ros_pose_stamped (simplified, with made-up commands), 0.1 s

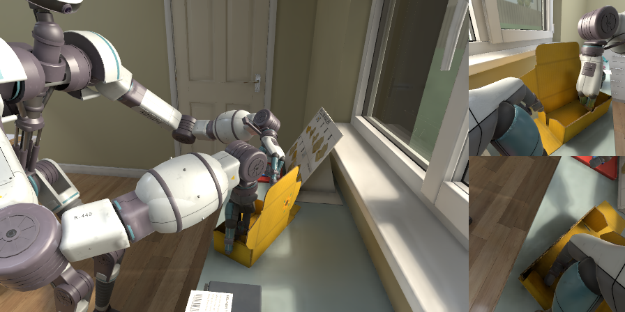R 701 -95 830, -3 -49 -87, 5 87 -49, 30, tips 22 18 152, 24 82 152, 9 54 88. L 724 168 897, -24 -51 -83, -75 63 -17, 84, tips 22 14 152, 22 -127 154, 8 -55 93. Base. Camera 858 -682 1346, -24 89 -39, 96 27 1
right_pose: {position: {x: 0.7010, y: -0.0951, z: 0.8304}, orientation: {x: -0.025, y: -0.968, z: 0.251, w: 0.007}}
right_gripper: {position: 0.0300}
right_thumb: {thumb_x: 0.0224, thumb_y: 0.0179, thumb_z: 0.1516}
right_index: {index_x: 0.0236, index_y: 0.0822, index_z: 0.1520}
right_middle: {middle_x: 0.0088, middle_y: 0.0545, middle_z: 0.0882}
left_pose: {position: {x: 0.7243, y: 0.1681, z: 0.8971}, orientation: {x: 0.382, y: -0.877, z: 0.193, w: 0.220}}
left_gripper: {position: 0.0843}
left_thumb: {thumb_x: 0.0216, thumb_y: 0.0140, thumb_z: 0.1517}
left_index: {index_x: 0.0221, index_y: -0.1268, index_z: 0.1537}
left_middle: {middle_x: 0.0083, middle_y: -0.0546, middle_z: 0.0931}
base: {forward: 0.0000, left: 0.0000, turn_left: 0.000}

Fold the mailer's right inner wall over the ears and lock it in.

right_pose: {position: {x: 0.7004, y: -0.0996, z: 0.8181}, orientation: {x: -0.024, y: -0.965, z: 0.260, w: 0.009}}
right_gripper: {position: 0.0370}
right_thumb: {thumb_x: 0.0221, thumb_y: 0.0195, thumb_z: 0.1516}
right_index: {index_x: 0.0221, index_y: 0.0980, index_z: 0.1548}
right_middle: {middle_x: 0.0088, middle_y: 0.0546, middle_z: 0.0876}
left_pose: {position: {x: 0.7224, y: 0.1657, z: 0.9024}, orientation: {x: 0.317, y: -0.915, z: 0.153, w: 0.197}}
left_thumb: {thumb_x: 0.0215, thumb_y: 0.0141, thumb_z: 0.1521}
left_index: {index_x: 0.0220, index_y: -0.1293, index_z: 0.1528}
left_middle: {middle_x: 0.0084, middle_y: -0.0546, middle_z: 0.0930}
